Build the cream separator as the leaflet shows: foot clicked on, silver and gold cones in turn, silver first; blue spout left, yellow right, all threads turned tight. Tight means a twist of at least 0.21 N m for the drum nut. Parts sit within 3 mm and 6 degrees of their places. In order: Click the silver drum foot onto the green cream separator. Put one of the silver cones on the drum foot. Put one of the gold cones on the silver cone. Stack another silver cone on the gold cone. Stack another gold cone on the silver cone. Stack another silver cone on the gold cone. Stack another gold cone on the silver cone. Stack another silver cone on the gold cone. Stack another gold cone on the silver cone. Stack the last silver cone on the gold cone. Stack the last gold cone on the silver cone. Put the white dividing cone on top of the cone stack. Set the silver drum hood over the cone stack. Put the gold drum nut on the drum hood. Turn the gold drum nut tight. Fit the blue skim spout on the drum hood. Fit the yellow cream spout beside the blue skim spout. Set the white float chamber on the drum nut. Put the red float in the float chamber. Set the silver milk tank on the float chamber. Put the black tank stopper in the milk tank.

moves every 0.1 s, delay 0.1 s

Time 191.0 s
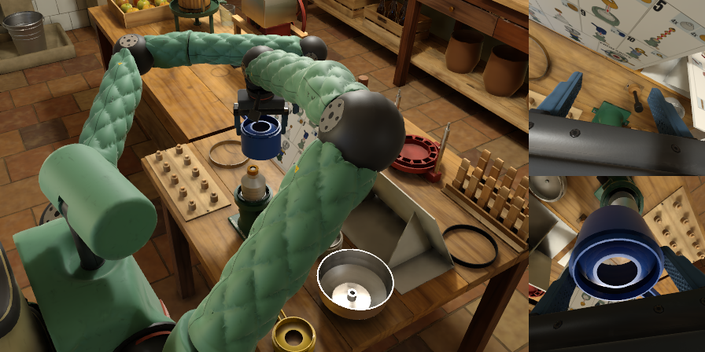C541 R499704511499598520400500495104e535611383 L535727566500600500571500429084e409677570

R489526499
R496515498
hold
R500499498
hold
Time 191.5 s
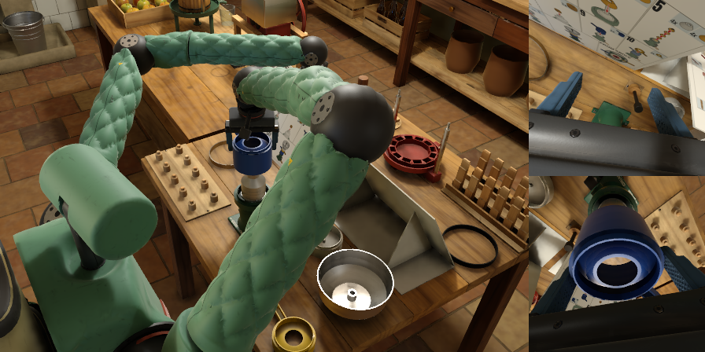C541 R495714512499598520400500495104e532612388 L536727566500600500571500429084e409677570

hold
R500504500
R501511500
R501520499
R500527498
R499532498
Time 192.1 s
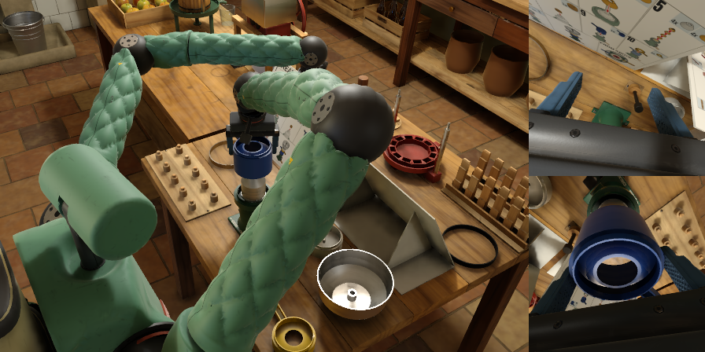C541 R495720512499598520400500495104e533613391 L535727566500600500571500429084e409677570

R499533499e501512522
R499531499
R500529499
R500521498
R500512498
